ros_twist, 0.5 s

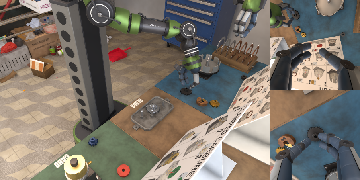R 498 -7 49, 0 0 -100, -86 50 0, 16, tips 0 -17 145, 12 16 146, -12 16 146. L 636 156 263, 1 -29 -96, 45 86 -26, 18, tips 0 18 145, 12 -17 146, -12 -17 146. Base. Camera 686 -754 656, -40 64 -66, 85 53 -1

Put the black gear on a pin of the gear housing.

right_twist: {linear: {x: 0.001, y: -0.003, z: -0.030}, angular: {x: -0.01, y: 0.02, z: 0.00}}
right_gripper: {position: 0.018}
right_thumb: {thumb_x: 0.000, thumb_y: 0.000, thumb_z: 0.000}
right_index: {index_x: 0.000, index_y: 0.000, index_z: 0.000}
right_middle: {middle_x: 0.000, middle_y: 0.000, middle_z: 0.000}
left_twist: {linear: {x: 0.000, y: 0.000, z: 0.000}, angular: {x: 0.00, y: 0.00, z: 0.00}}
left_gripper: {position: 0.018}
left_thumb: {thumb_x: 0.000, thumb_y: 0.000, thumb_z: 0.000}
left_index: {index_x: 0.000, index_y: 0.000, index_z: 0.000}
left_middle: {middle_x: 0.000, middle_y: 0.000, middle_z: 0.000}
cmd_vel: {linear: {x: 0.000, y: 0.000}, angular: {z: 0.000}}
